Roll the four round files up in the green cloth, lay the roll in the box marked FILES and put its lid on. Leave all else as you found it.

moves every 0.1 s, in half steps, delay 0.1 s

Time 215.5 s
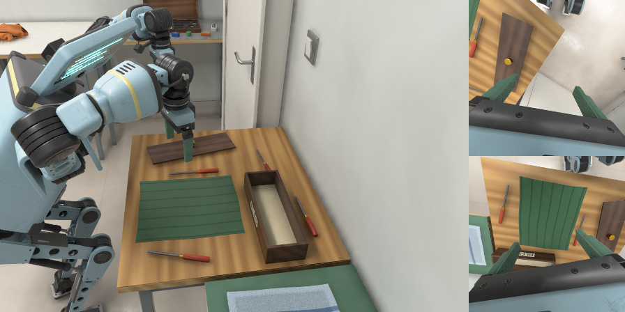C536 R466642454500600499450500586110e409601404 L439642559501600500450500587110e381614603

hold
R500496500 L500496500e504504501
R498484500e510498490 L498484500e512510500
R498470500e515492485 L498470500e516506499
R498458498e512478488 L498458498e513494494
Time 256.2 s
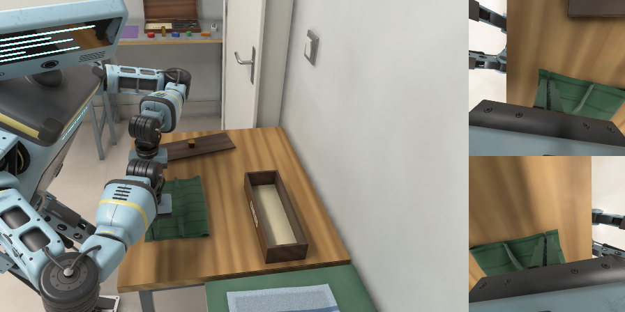C536 R449695425500600500401501485002e430646351 L439694477500600500599500515002e452641553

hold
hold
R500488498 L504486501
R502466498 L510464502
R510442502500500502500 L520442502500500502500
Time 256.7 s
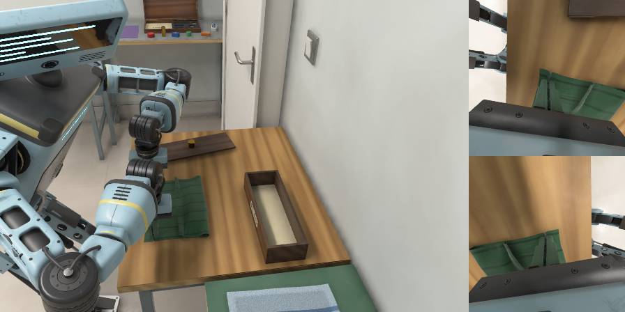C536 R449694425500600500401500485002e430645351 L439692477500600500599500515002e453639553

R520430504499500504500 L530432504501500504500
R540426506498500508500e526454521 L544430506501500506500e502454511
R555432509498500510500e532438527 L557434509498500508500e498458512
R567438511498500512500e532428533 L569440511498500512500e497468514
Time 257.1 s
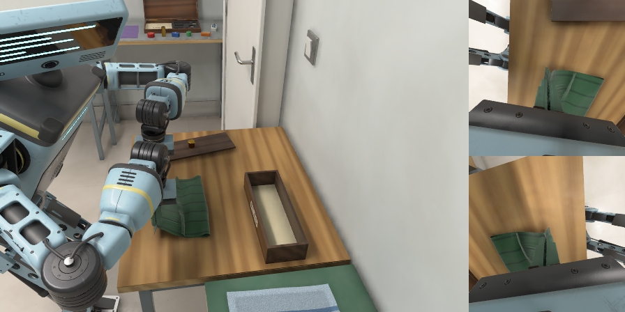C536 R453681426497600500401497485002e434639353 L445680478497600500599503515002e453633554

R573446510498500512500e531436539 L575448513497500514500
R579462511500500512500e530456545 L581464512497500514500
R583482512500500512500e530462553 L585482513498500512500
R588504511498500510500e530478557 L585504513498500510500
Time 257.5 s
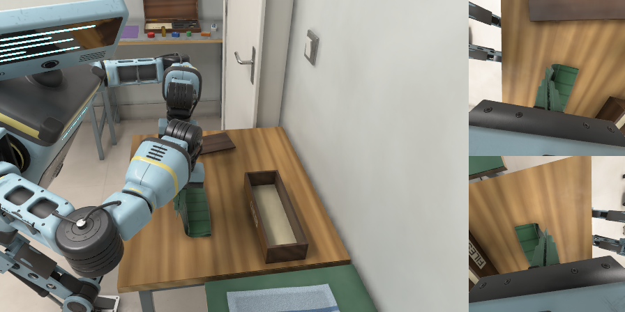C536 R471670429487599498402487485002e442624364 L463669481487599498598514515002e453628556

R589520511e529494561 L585522513499500506500
R581538512500500502500e527512560 L579540511
R573544510e522518555 L573548510
R562554508e515524548 L561556510
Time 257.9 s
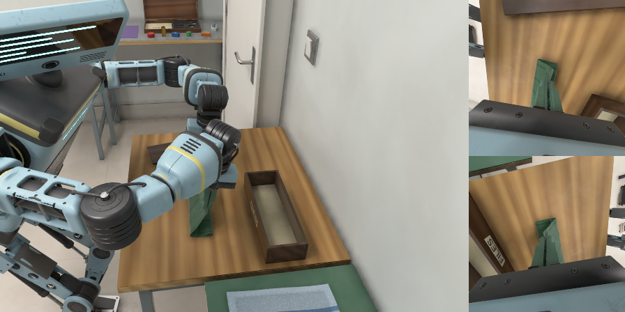C536 R487673431482598498403482485002e446624374 L479672483482598497597518515002e454629553

R552556506 L551556508
R540558504 L538556505
R528558503 L526558505
R518550501 L518550503
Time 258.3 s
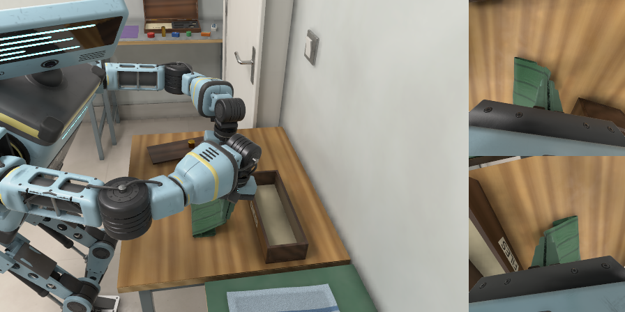C536 R499686433482598498403482485002e450631386 L491685485483598497597518515002e454636548

R510540500498500498515 L510542502502500500515
R504524501 L504524501
hold
hold
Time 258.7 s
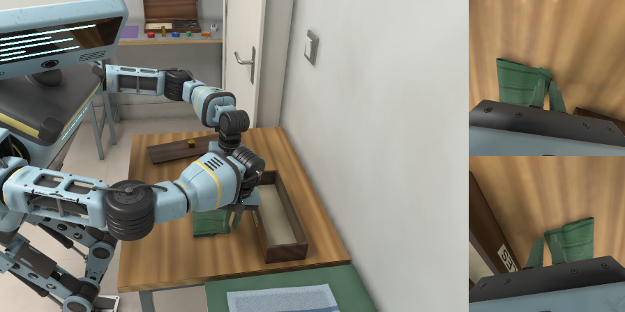C536 R501694433483598497403483485017e450633387 L493692485483598498597518515017e454638547

hold
hold
R504478501 L504478501
R501456504500500500513 L501454504500500498513
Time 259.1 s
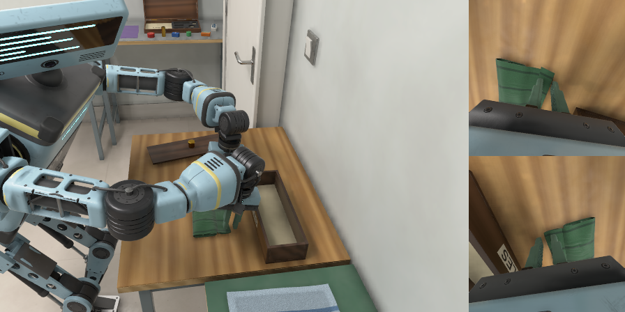C536 R501692433483599497403483485017e450633387 L493691485482598498597518515017e454638547

R479444522501500496500 L481442523499500496500
R454448540501502494525e497472475 L455448544501500494522e482472572
R432468554502502492500e495480473 L431468560502500492500
R417492561502500490518e494496476 L416490563502500490518
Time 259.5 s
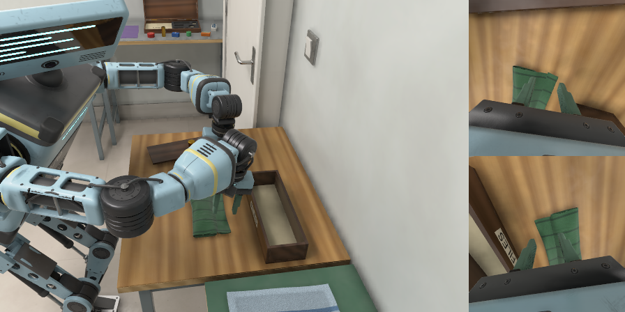C536 R493682441488599498402487486046e449627383 L485681493487599498598513515046e451632560

R410506562502500490500e495506483 L414506565502502490500
R412508562502500490518e499504496 L412506566502502490518
R413510560500500490500 L409508568502500490500
R417504559502500490509 L414504563502500490509
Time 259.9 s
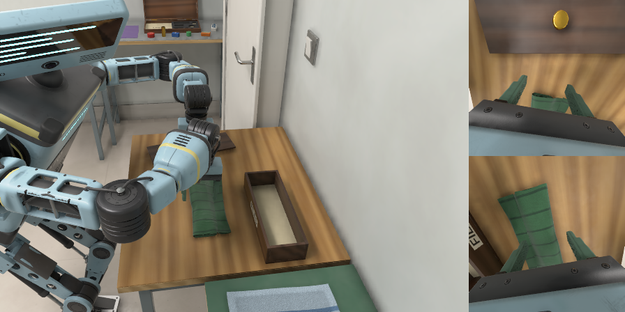C536 R474683454496600499401496485078e449628382 L466682507496600499599504515078e440633579

R432504548502500492500 L431504552501500494500
R450504535501502494500 L450504537501500496500
R474504517 L474502519
R493502505
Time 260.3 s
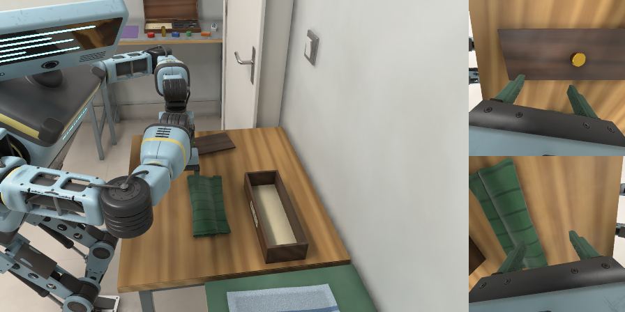C536 R462683462501600500401501486085e450629385 L455682515500600500599500515085e432633589

L500500500
hold
hold
hold
R500500500 B501498500
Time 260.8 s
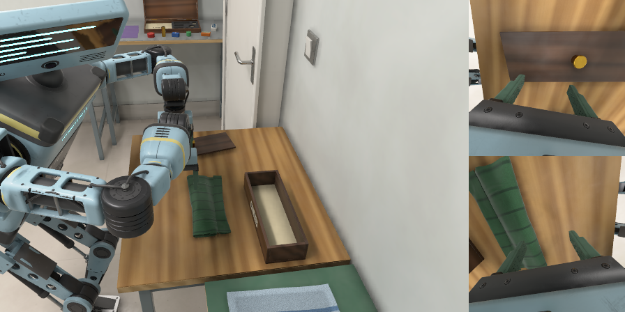C536 R463683461500600500401500486085e450629385 L455682515500600500599500515085e432633589

B505493500
B510486501
B515479501
B519473501
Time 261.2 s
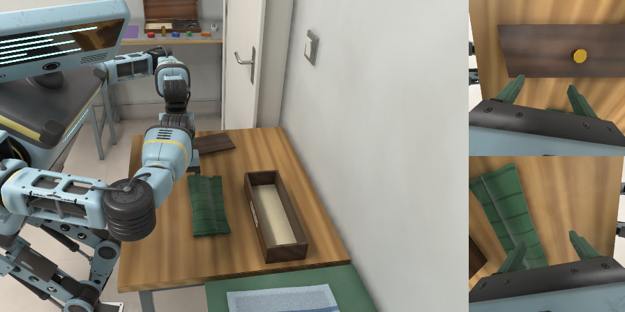C536 R466683457500600500401500486085e453629380 L458682510500600500599500515085e435633584

B521469501
B523468501
B523467501
B522468501
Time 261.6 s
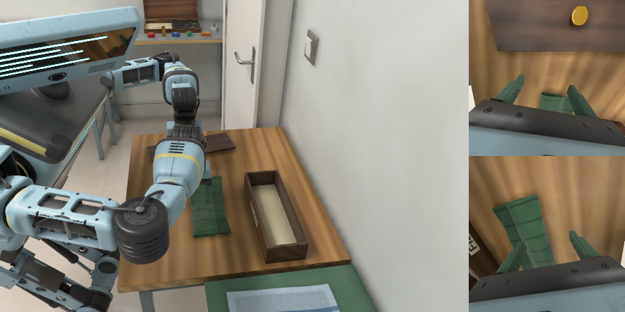C536 R475683443500600500401500486085e462629366 L467682496500600500599500515085e444633570

B520471501
B517476501
B512483501
B507490500
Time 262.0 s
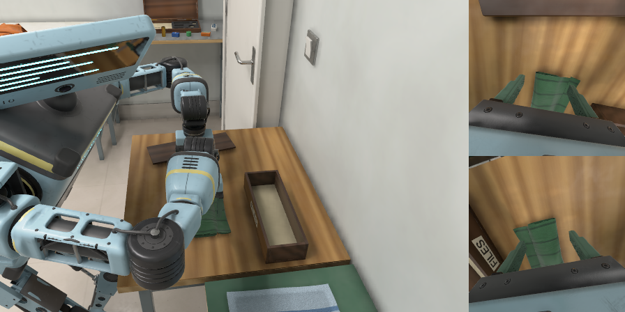C536 R482684432500600500401500485085e470629356 L474682485499600500599500515085e450633559

hold
hold
hold
hold
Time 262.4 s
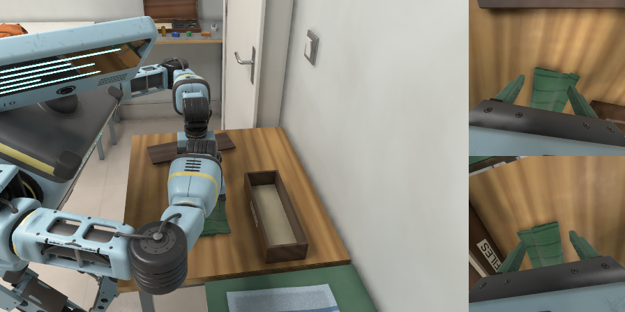C536 R483683431500600500401500485085e470629355 L474682485500600500599500515085e451633558

hold
hold
hold
R503514494 L503514494
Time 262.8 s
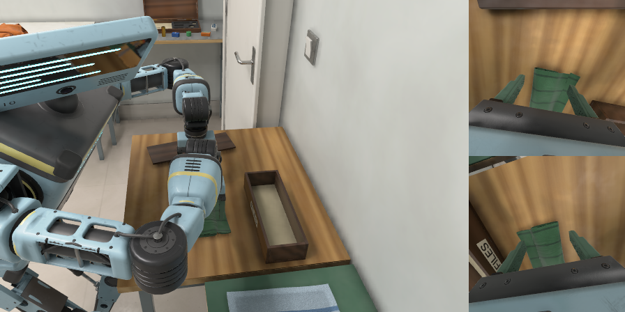C536 R483683431500600500401500485085e470629355 L474682485500600500599500515085e451633558

R508528491 L508528491
R508540491 L507540493
R503542496500498500500 L503544496
R500542500 L500542500
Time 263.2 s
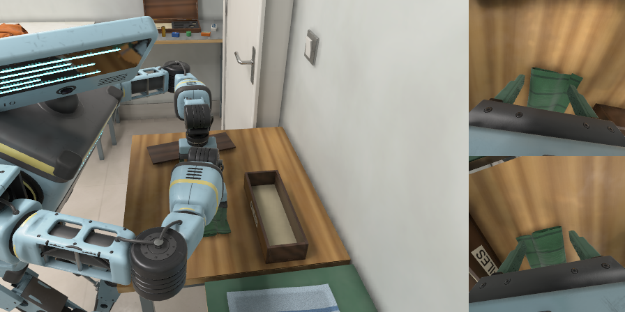C536 R484691430500600500401500485085e470633354 L475690483499600500599500515085e452637557

R500536500 L500534500
R500520500 L500520500
R500506500
R500502500500500500460 L500504500500500500460
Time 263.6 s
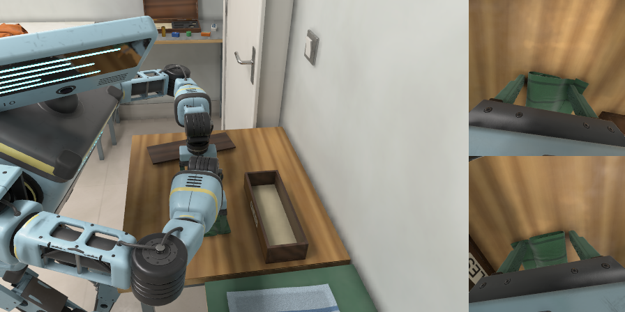C536 R484695430500600500401500485085e469636354 L476694483500600500599500515085e451639557

R500502500500500500460 L500504500500500500460
R500502500500500502460 L498504500500500502460
R500502500500500502490 L496502499500500502490
R498502500500500502490 L498502500500500502490
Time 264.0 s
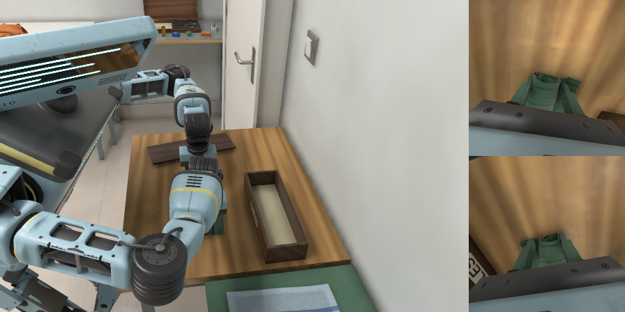C536 R484695430500600500401500485051e469636354 L476694483501600500599499515048e451639557

R500502500500500500490 L500504500500500502490
R500502500500500500490 L500502500500500502490
R500502500500500502490 L498502502500500502490
R500502498500500502490 L498504502500500502490
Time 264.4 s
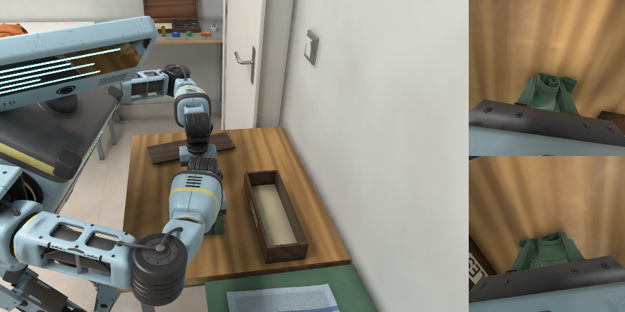C536 R484695430500600500401500485043e469636354 L476694483501600500599499515036e451639557

R500502500500500500490 L500504500500500502490
R498502500500500500490 L498502500502500502490
R498502500500500502490 L498502500502500502490
R500502500500500502490 L498504502500500500490
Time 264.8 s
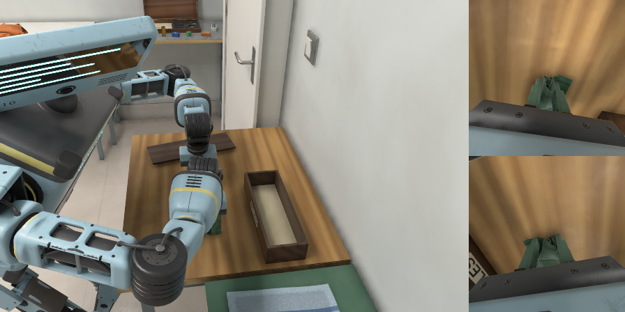C536 R484695430500600500401500485023e469636354 L476694483500600500599500515017e452639557

R500502500500500500490 L498504502500500500492
R498502500500500500490 L498502502500500502495
R498502498500500502493
R500502498500500502493
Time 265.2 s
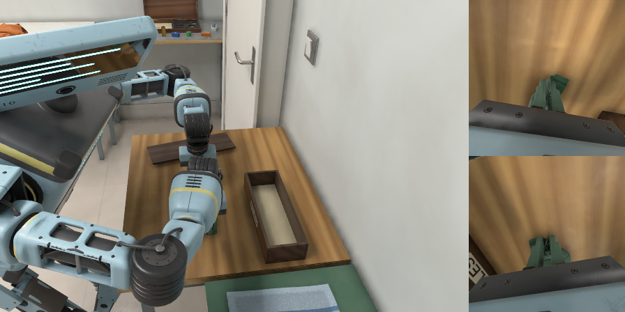C536 R484695430500600501401501484008e469636354 L476694483500600500599500515006e451639557

hold
hold
L500504502502500500490
hold
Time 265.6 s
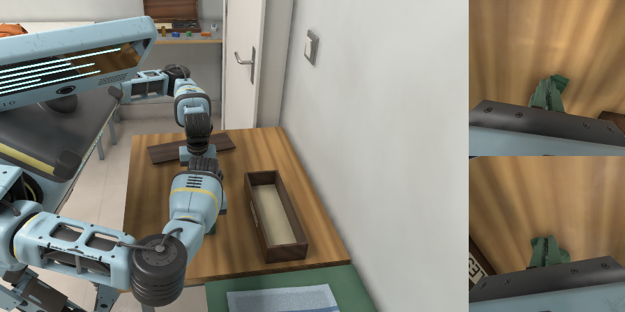C536 R484695430500600501401500484007e469636353 L476694483501600500599499515006e451639557

hold
L500504502500500502500
hold
hold
hold
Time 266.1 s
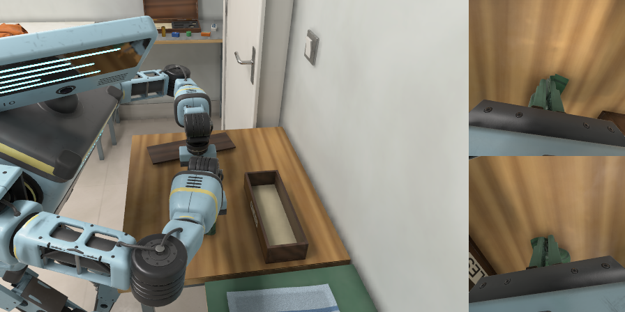C536 R484695430500600501401500484007e469636353 L476694483500600500599500515006e451639557

hold
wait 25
R500484498 L500484502
R502462498 L502462502
R509436496e503458496 L508438500
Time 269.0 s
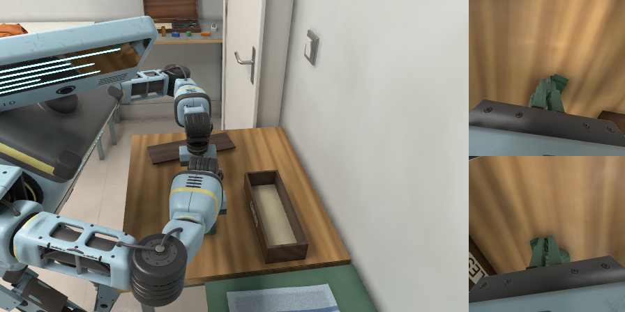C536 R484693430500600501401500484007e469635353 L476692483500600500599500515006e452638557

R518422493498500498500 L519422496e514462492
R536420491 L535420488500500498500e522458482
R552424486500500498500 L552426484501500496500e528462473
R567434479500500498500 L567436479501500496500e534470462
